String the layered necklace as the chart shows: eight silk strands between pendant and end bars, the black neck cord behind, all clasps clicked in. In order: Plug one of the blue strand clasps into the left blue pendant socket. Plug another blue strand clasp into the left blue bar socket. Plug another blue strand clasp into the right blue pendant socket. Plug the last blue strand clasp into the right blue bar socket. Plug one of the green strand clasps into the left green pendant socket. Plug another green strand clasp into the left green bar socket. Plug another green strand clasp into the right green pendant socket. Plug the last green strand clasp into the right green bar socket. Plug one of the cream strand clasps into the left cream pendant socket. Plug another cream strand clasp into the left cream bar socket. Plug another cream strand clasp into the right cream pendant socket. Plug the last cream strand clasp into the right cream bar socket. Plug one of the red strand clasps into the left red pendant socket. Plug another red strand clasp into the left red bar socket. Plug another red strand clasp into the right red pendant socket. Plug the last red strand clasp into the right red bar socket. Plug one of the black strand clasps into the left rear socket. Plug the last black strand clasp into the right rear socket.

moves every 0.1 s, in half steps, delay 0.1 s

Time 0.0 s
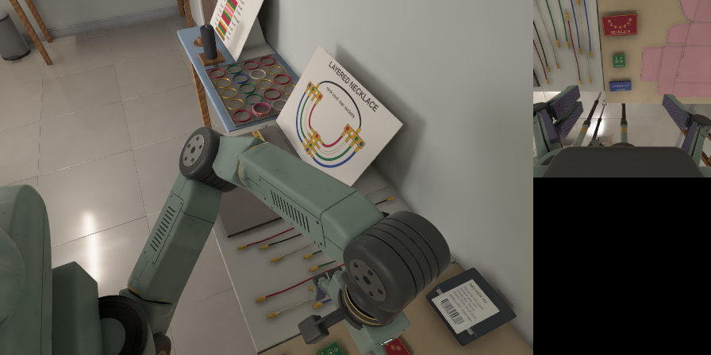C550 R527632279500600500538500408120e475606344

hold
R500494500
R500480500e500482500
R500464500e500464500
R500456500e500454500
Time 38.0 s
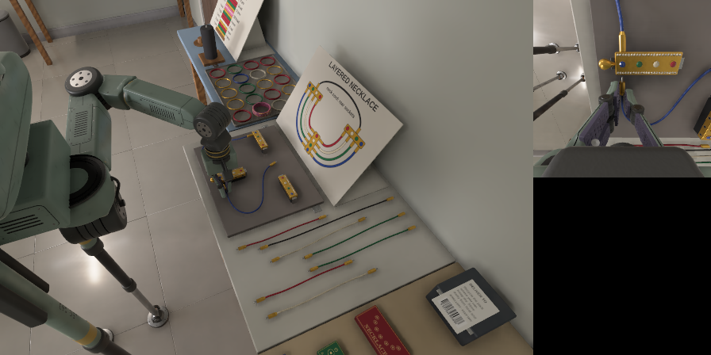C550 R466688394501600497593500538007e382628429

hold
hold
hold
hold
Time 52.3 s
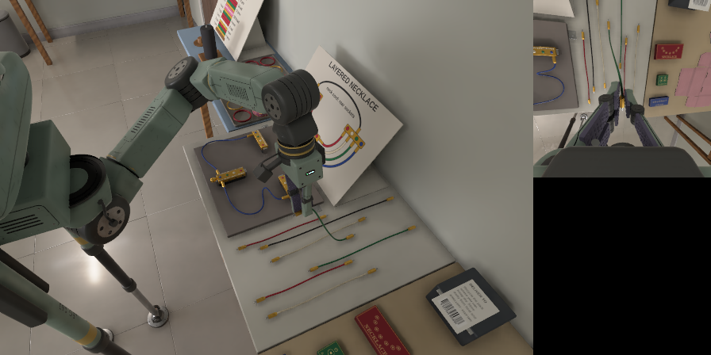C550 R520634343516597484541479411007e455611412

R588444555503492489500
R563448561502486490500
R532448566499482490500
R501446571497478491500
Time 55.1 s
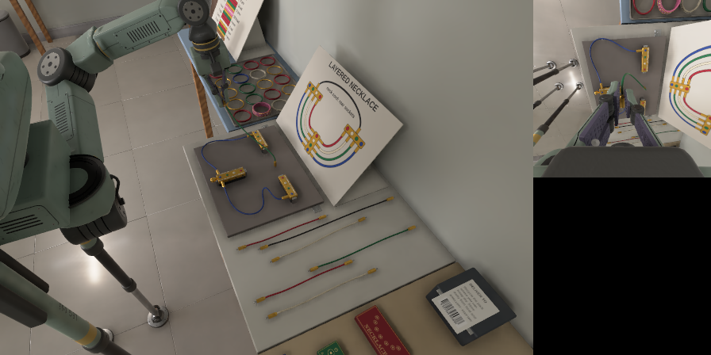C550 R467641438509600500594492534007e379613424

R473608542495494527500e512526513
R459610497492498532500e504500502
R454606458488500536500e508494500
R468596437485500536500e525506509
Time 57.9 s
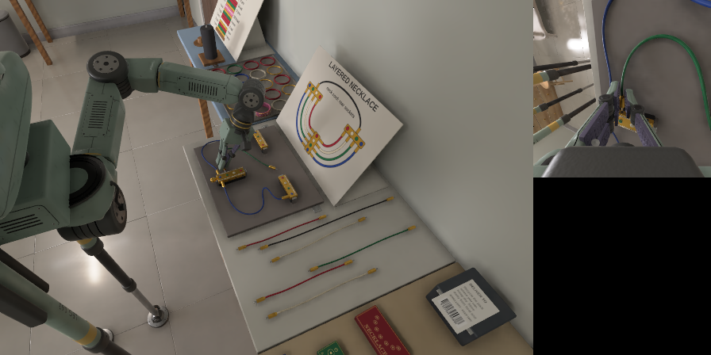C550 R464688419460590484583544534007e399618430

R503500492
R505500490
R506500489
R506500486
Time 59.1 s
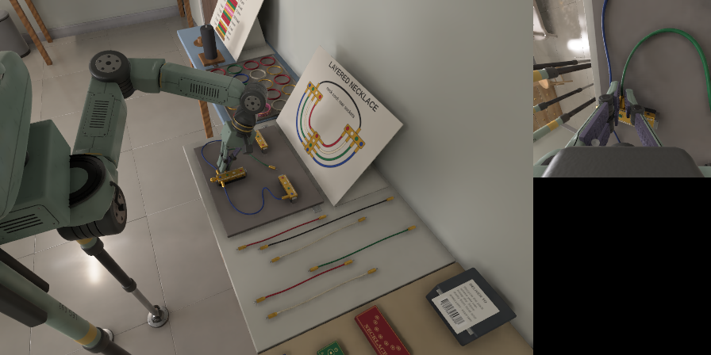C550 R465688417459590484583544534007e401617430

hold
hold
R501498501
R508484503
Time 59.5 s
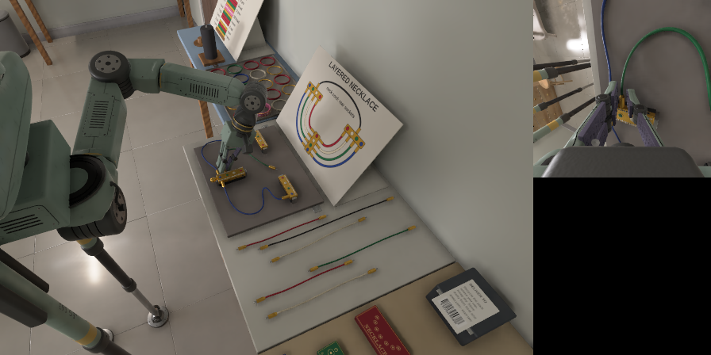C550 R465688416460590484583543534014e400618430

R520468506501496499504
R541458508506480489500
R563460509510462479509
R585470511518446472500
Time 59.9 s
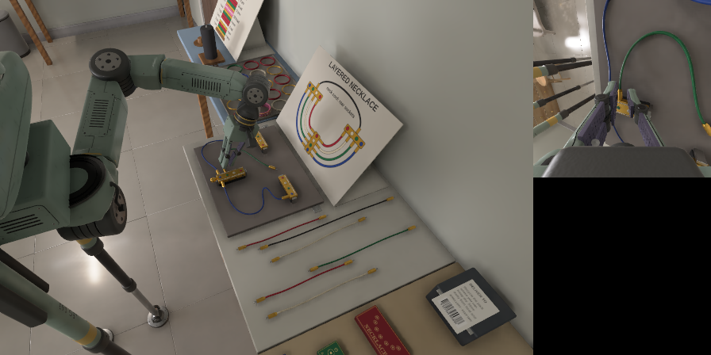C550 R471682418466592483582538543019e402614429

R596486511523438470504
R593508511528438471500e514500500
R586522512530442474500e517526509
R569528509525454479500e520526509
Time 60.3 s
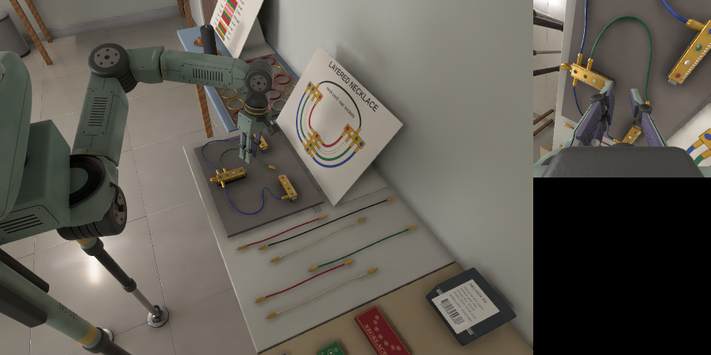C550 R489680420491599490561513578025e405614429

R548524507517468486500e517510503
R523514503510482493500
hold
R500500500
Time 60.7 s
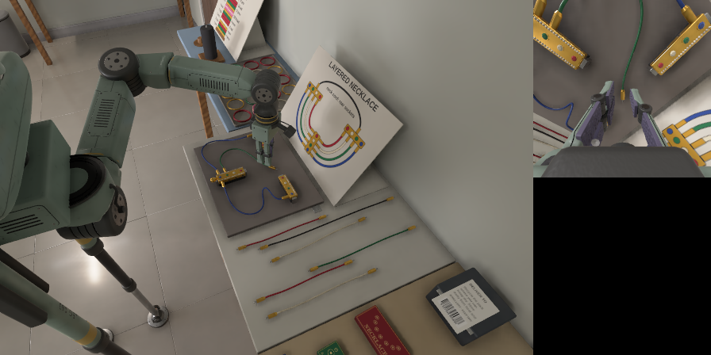C550 R498684421500600500545500590025e408615429

hold
R500504500
R503516500
R504528499500502500500
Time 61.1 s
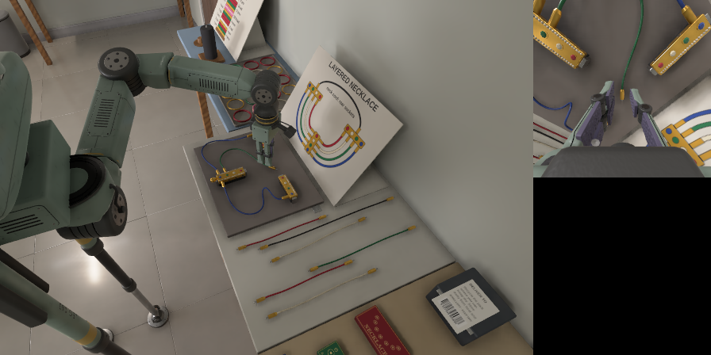C550 R498684421500600500545500590025e408616430

R506534497
R504532499
R501524499
R500518500
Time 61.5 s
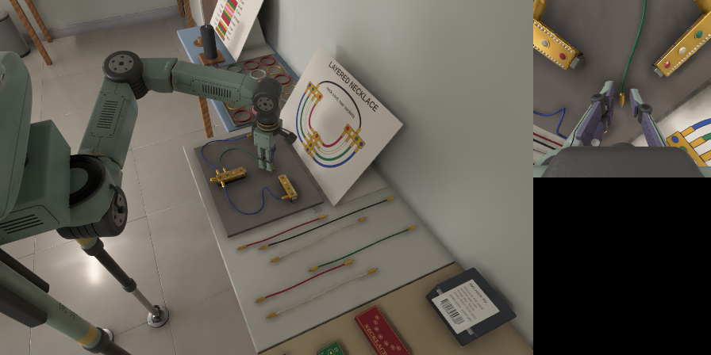C550 R499691421500600500545500589025e410619430

hold
hold
R500502500500500500490
R500502500500500500490
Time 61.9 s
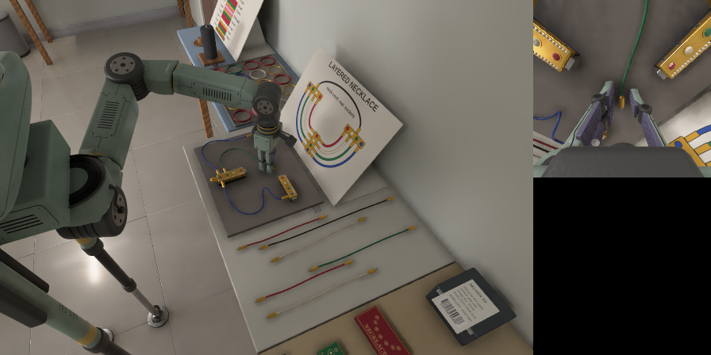C550 R499692421500600500545500589025e409619431

R500502500500500500490
R500502500500500500478
hold
hold
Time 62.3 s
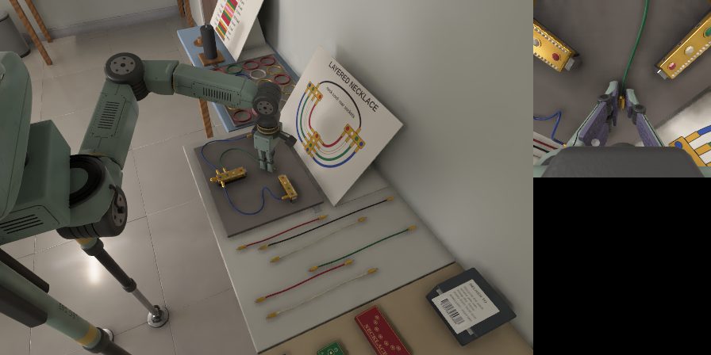C550 R499692421500600500545500589008e409619431

hold
hold
hold
hold
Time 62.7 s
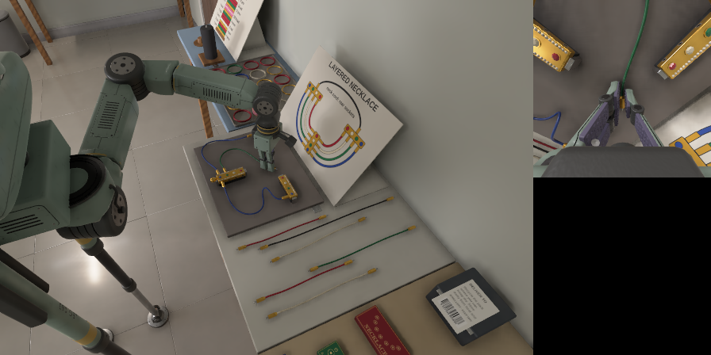C550 R499692421500600500545500589007e409619431

hold
hold
R494480503501496499500
R486460508506488497500
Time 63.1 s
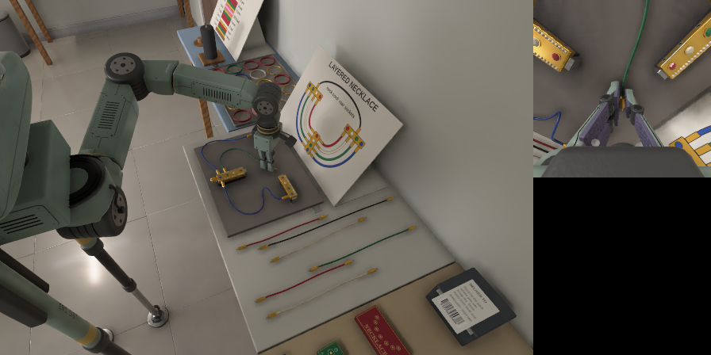C550 R498691421500600500545500590007e409619430

R463446519517466495500e452460487
R440444532529444492500e434474488
R420462546537430493500e427494492
R414486554537430498500e441512498
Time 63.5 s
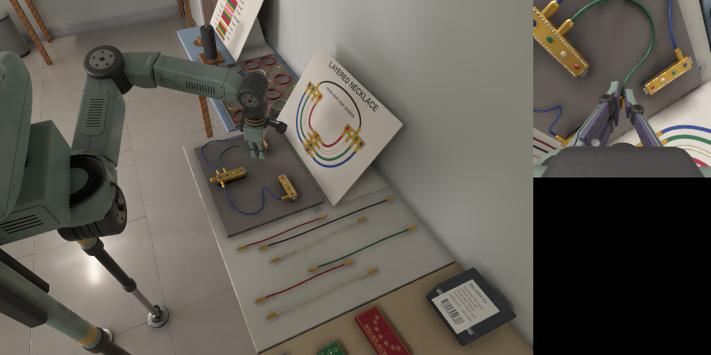C550 R487681427502598519512481598007e397614428

R423508562535432502500e467514501
R445522561532440505500e499504501
R476534556525452506500
R506536547518466508500
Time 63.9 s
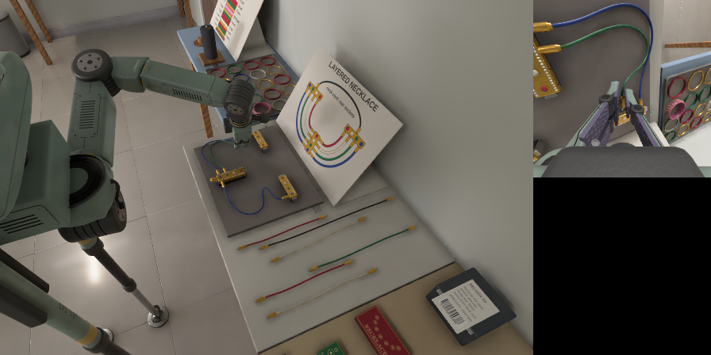C550 R475684440488592538471460587007e394615429

R523528530510482505500
R526516516
R517508506
hold
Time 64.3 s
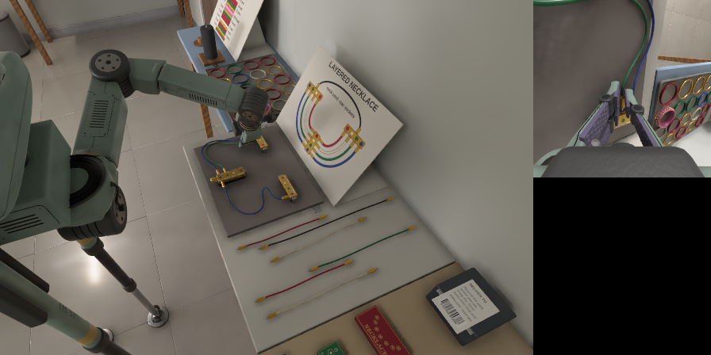C550 R480688444483590541465456583007e402617430

hold
R500500500
hold
R504500502
R506500503
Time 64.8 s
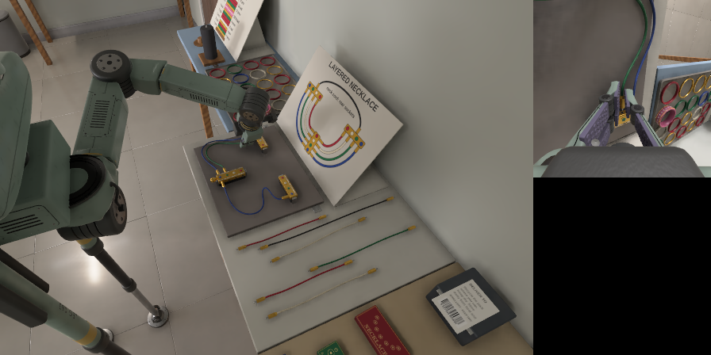C550 R480688444484590541466456583007e402617430

R508500503
R508498503
R510500505
R511500506
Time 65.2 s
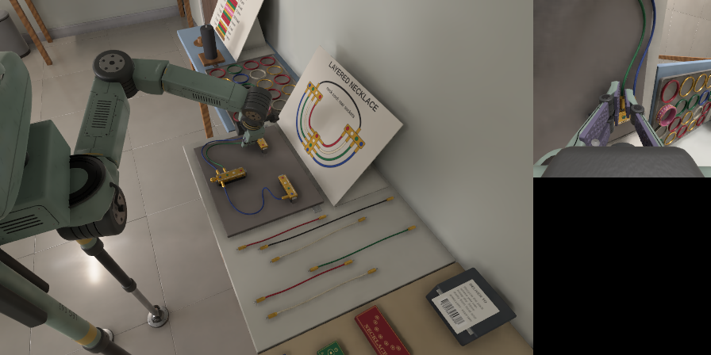C550 R481688444483590541466456583007e404617430

R514500506
R515500508
R514500506
hold
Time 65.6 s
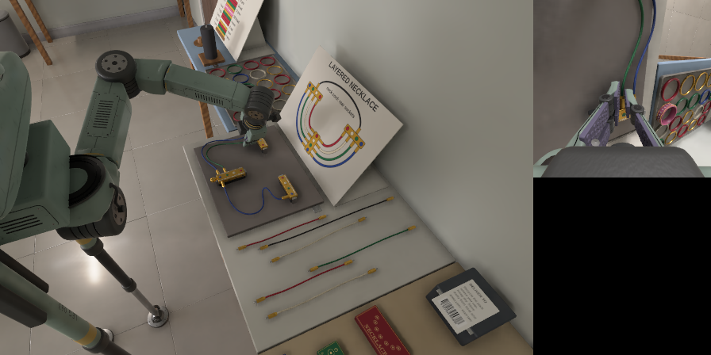C550 R483688445482590540466456583007e405617430

hold
R504500502
R501500501500502497510
R501500501500500497506
hold
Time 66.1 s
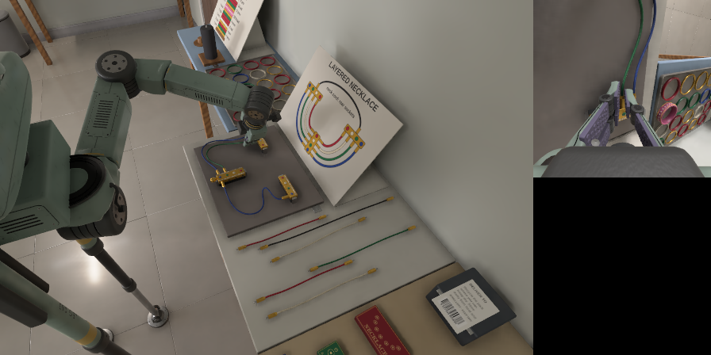C550 R483688445484590540466456583011e405617430

R500500500500500500500
R500496497
R503484492
R509468480
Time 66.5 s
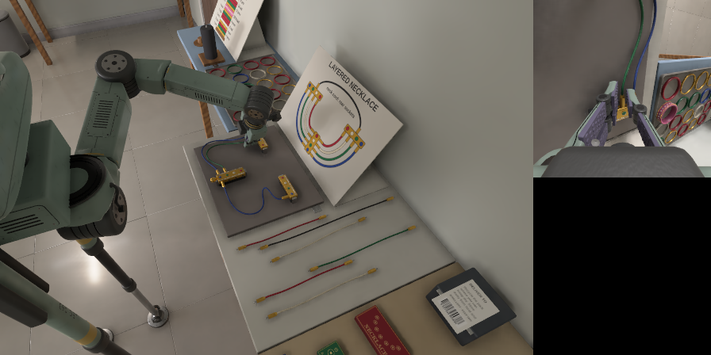C550 R483687445483590540466456583013e405617430

R518460458496500498500
R526460434494500497500
R535468409490500495500
R544478389487500495500
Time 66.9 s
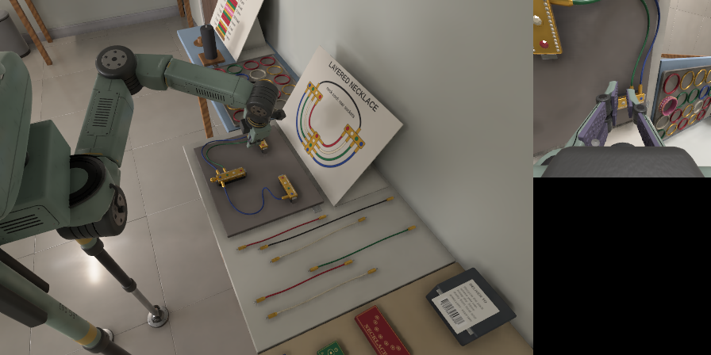C550 R488679432486592537465460585013e409613429

R547490381486500497500
R549498377487500495500
R549502377486500494500e567514495
R547502378486500494500
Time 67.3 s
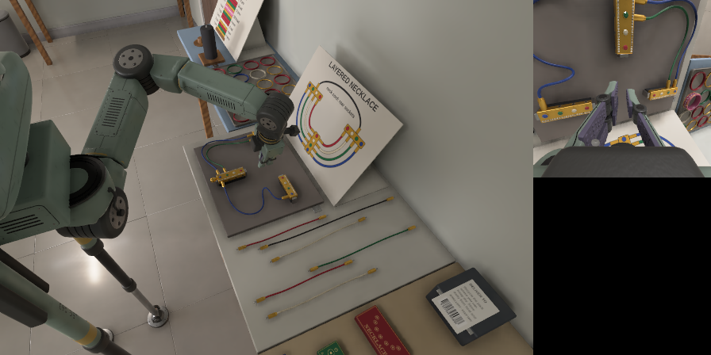C550 R498678407489595529464469588013e423613427

R549502377485500495500
R549500377485500495500
R549500380485500492500
R549500380485500493500
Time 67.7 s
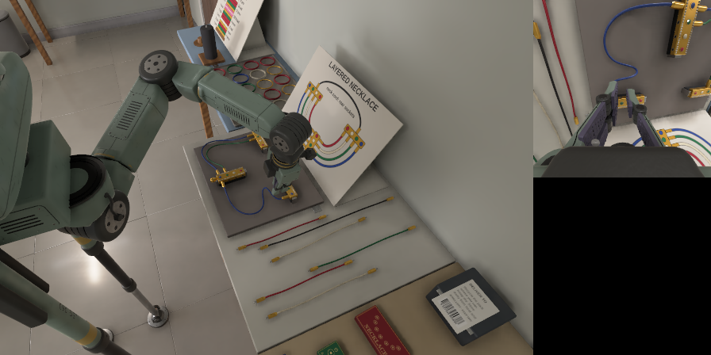C550 R507678382492598519463479591013e439615423

R550500375486500494500
R549502377486500494500
R549508380486500494500
R546514382486500494500e575524457
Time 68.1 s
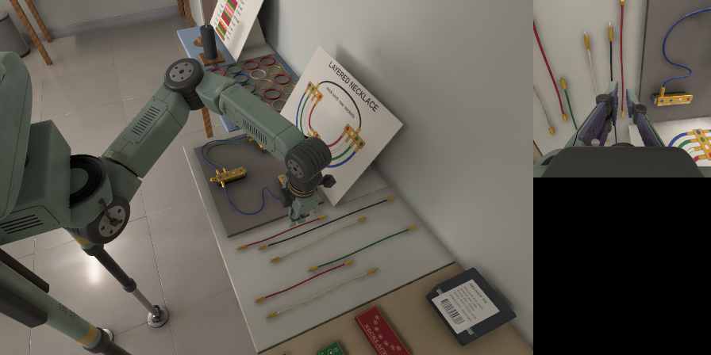C550 R517679356496599510462490592013e456617414

R542526396486500494500
R535538412486500494500
R524538438490500495500
R515528461494500497500
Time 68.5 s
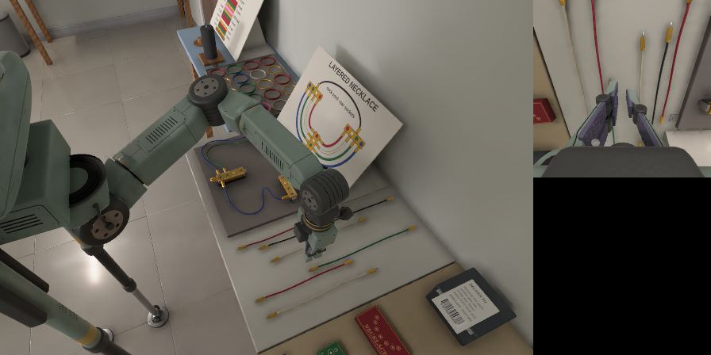C550 R524685337499600501462498593013e468622406

R509514480497500497500
hold
hold
hold
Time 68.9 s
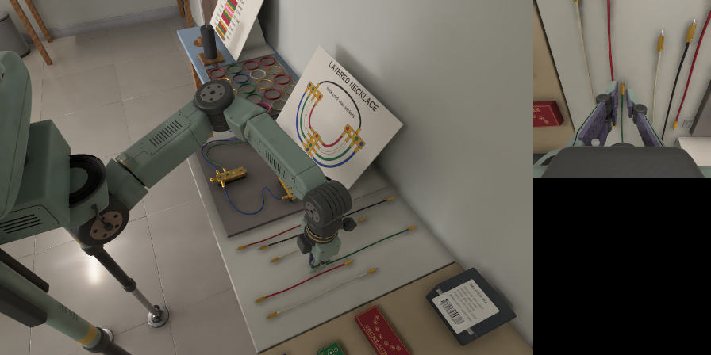C550 R525687335500600500462500593013e469623405

R510512507
R519526512
R519534512
R514534506
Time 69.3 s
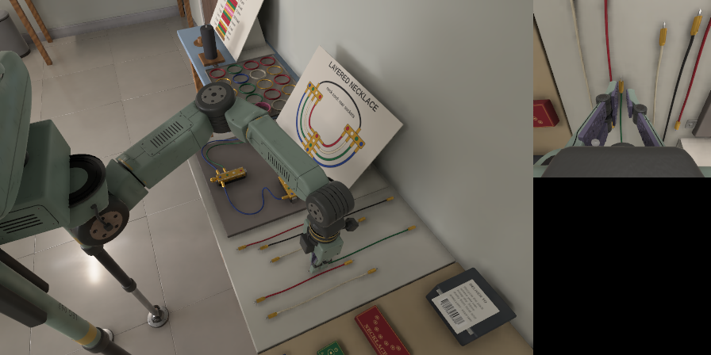C550 R528691336500600500462500593013e470626405

R506526503
R501518501
hold
R500504500
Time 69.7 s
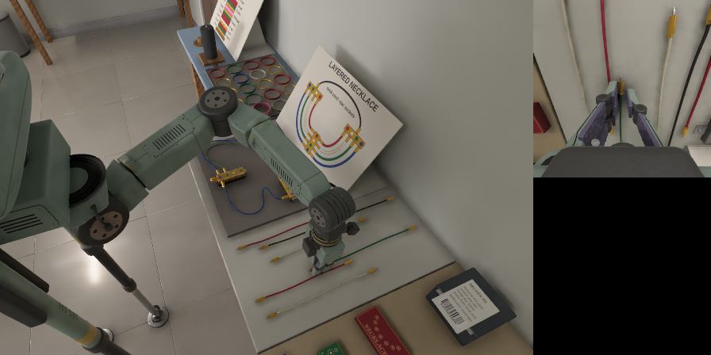C550 R529695337500600500462500593013e470628405

R500502500500500500487
R500502500
hold
hold
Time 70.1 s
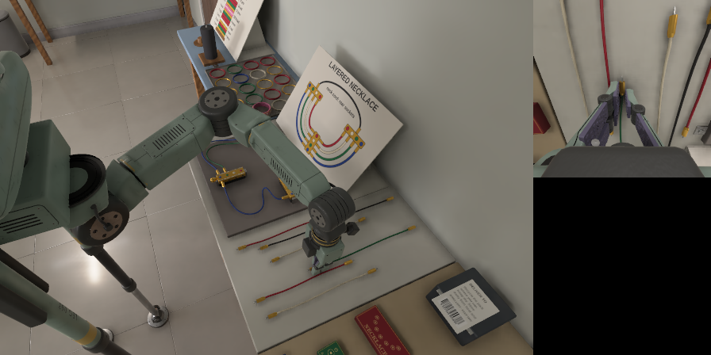C550 R529695337500600500462500593008e470628405

hold
hold
hold
hold
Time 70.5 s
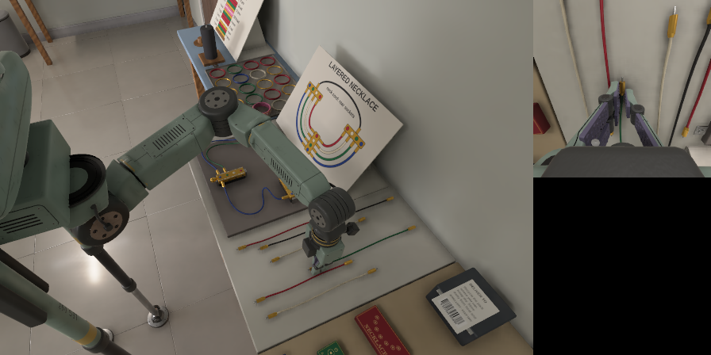C550 R529695337500600500462500593007e470628405

hold
hold
R499480499
R496454498
R489420497496500496500
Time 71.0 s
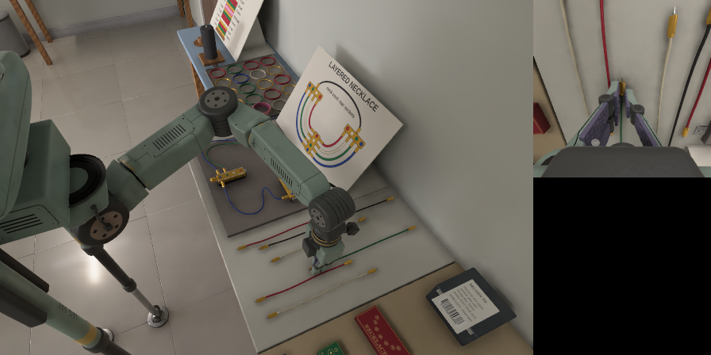C550 R529693337500600500462500593007e470626405

R480398494493500493500
R475378491489500491500
R471370489489500491500e463456516
R471368489487500493500
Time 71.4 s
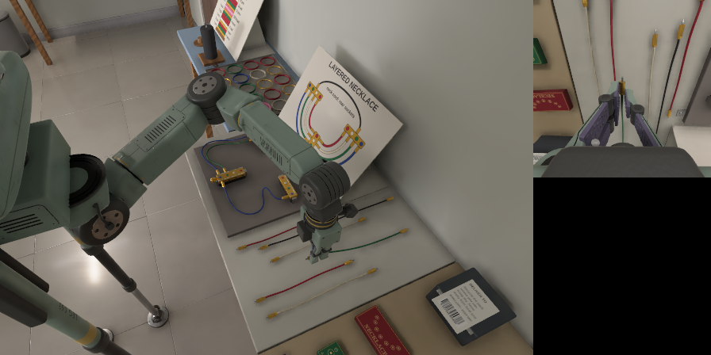C550 R525671335506600494462507592007e463616408

R472368491487500493500
R479372492487500493500
R492382497489498491500
R527400511492498491500
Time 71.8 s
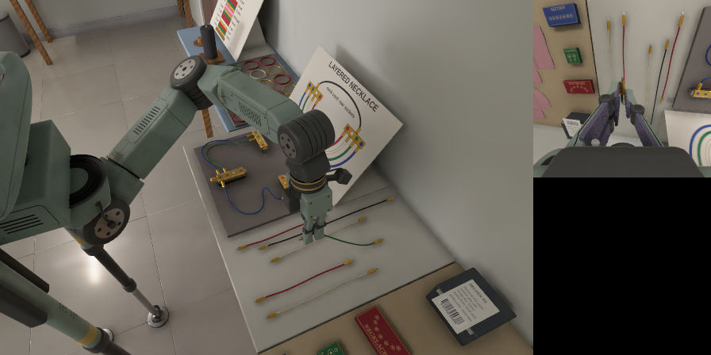C550 R519644334513598486463518591007e456607409

R563422529497500491500
R586436545502500490500
R586446553505502487500
R565448560505504487500
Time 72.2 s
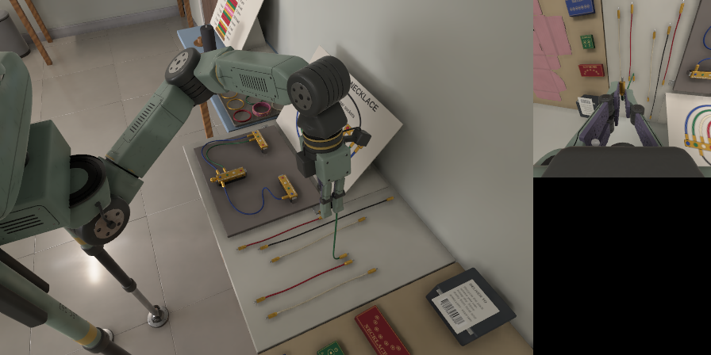C550 R532628340519597484464522591007e459603404

R535448560505508487500
R502446567505512487500
R481442573506516489500e464496526
R467450581507520490500
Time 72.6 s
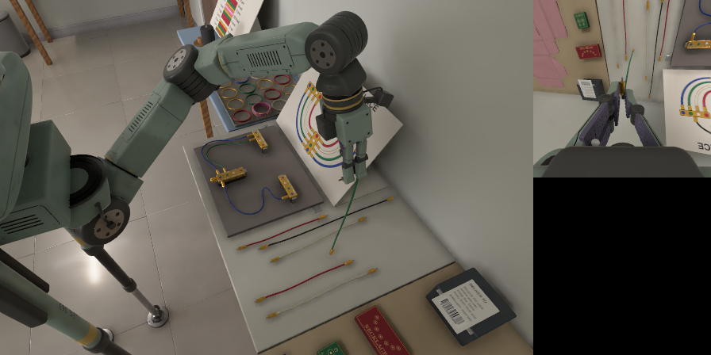C550 R537617353526595485472522594007e454601407

R461458595509524492500
R455476609512528492500
R448492623516532493500
R445502631521536494500
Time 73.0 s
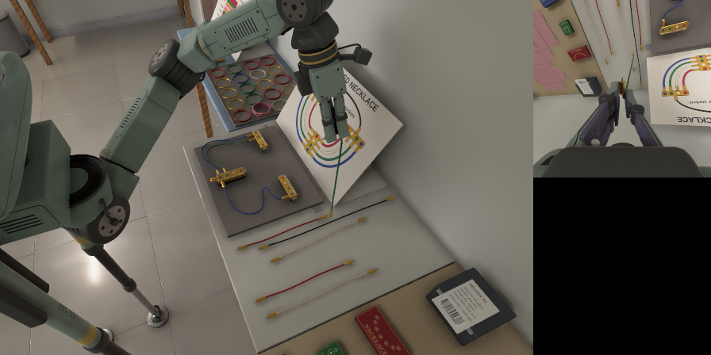C550 R529609374530594487492516598007e442604416

R444502636523538495500
R442500634523538495500e424512533
R446500626524536496500e424504525
R452500612523532498500
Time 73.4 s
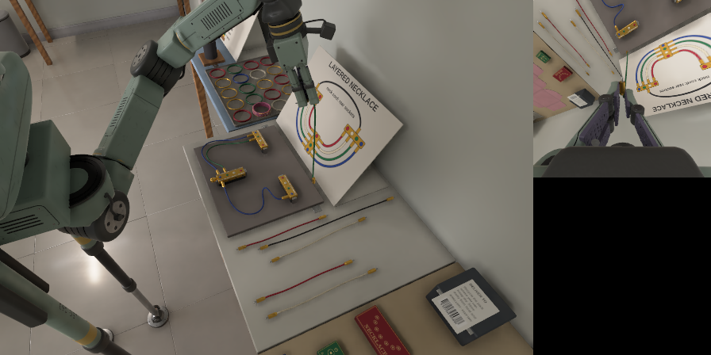C550 R517609401532594493518501598007e427607424

R458504598520528501500e445500511
R458520584516528502500e440500510
R456538564514530503500e443512513
R448560544513534505500e430520514
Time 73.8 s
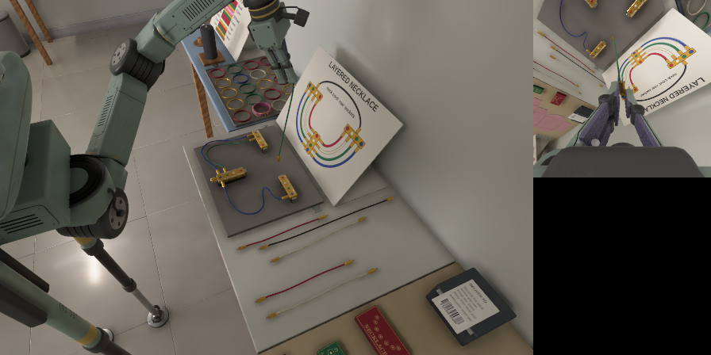C550 R508612421532595499539488591007e415608426

R437574521510536507500e425526513
R417562493507536510500e411512505
R402540469504534510500e411510499
R395526450503534511500e407498489
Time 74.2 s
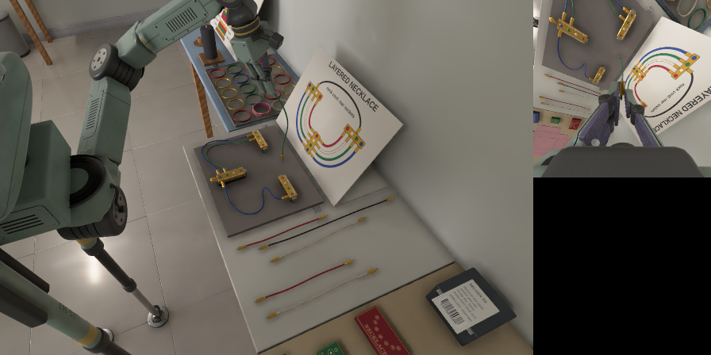C550 R494625423527596498561484578007e397612428

R400524441503532511500e416496484
R423522436501528510500e441500487
R451520431500524508500e473504495
R495520422501526510500e521492502
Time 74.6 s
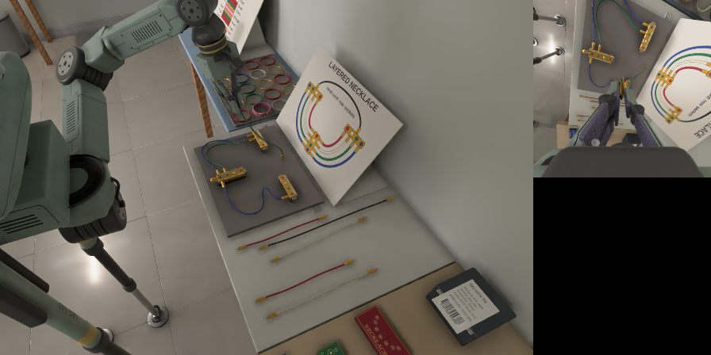C550 R475630411520598496577486562007e383613426

R536520416503526511500
R560528413503526511500
R565540414504522510500
R563562421505516511500e602492503
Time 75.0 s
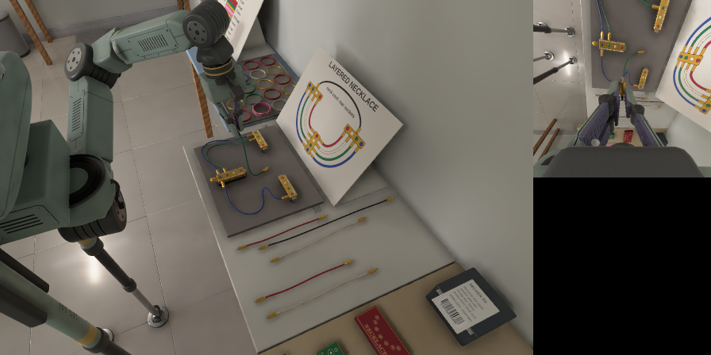C550 R482635394512599495588492547007e399608427

R562582422507512516500e610504503
R540598435504510518500
R509602448499506523500
R467606471491504528500e524528508
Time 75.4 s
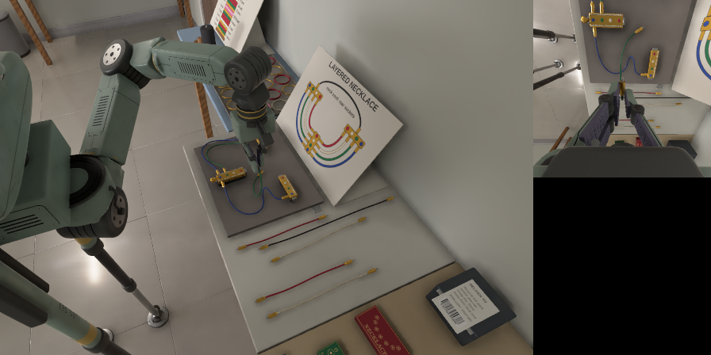C550 R492653380499600499592502539007e418610427

R437606494486502535500e494536514
R433596519483500535500e481546518
R445586538483498535500
R463572551486498532500
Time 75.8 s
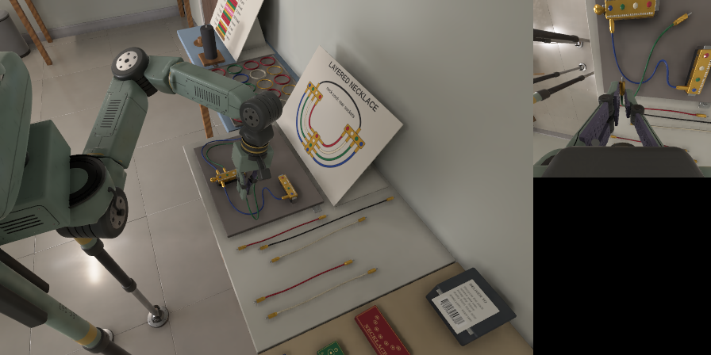C550 R481674380475596489589527536007e416619430

R472564557491500528500e497510503
R477548555495502515500e490490498
R482534550
R485520542500500500500
